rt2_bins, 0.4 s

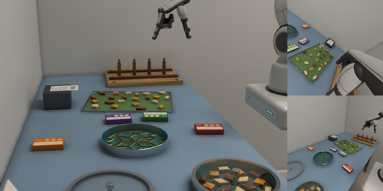R 394 -481 271, 0 0 -100, 100 0 0, 97, tips 21 -16 175, 22 143 178, 9 62 106, -14 57 94, -30 55 85. Base. Camera 777 1225 526, -14 -94 -30, -99 15 0

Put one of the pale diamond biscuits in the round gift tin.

0 138 140 116 128 128 155 100 128 137 129 128 116 130 128 128 128 128 128 128 128 128 128 128 128 128
